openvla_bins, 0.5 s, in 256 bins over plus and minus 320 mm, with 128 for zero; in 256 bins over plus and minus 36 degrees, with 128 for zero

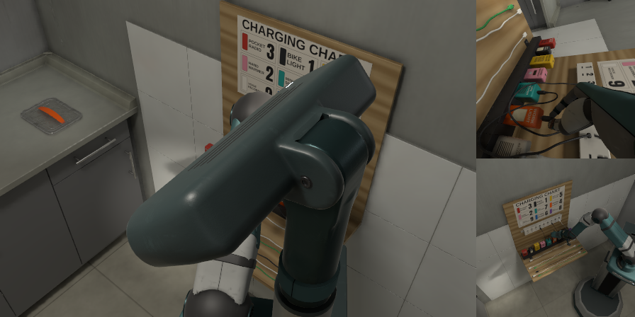R 137 60 1415, 56 34 76, -39 -69 60, 0, tips 10 40 124, 16 58 127, 7 43 70. Base. Camera 1989, 0 -74 -67

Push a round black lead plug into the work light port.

128 128 128 128 128 128 0 128 130 127 129 126 127 128 128 127 128 128 128
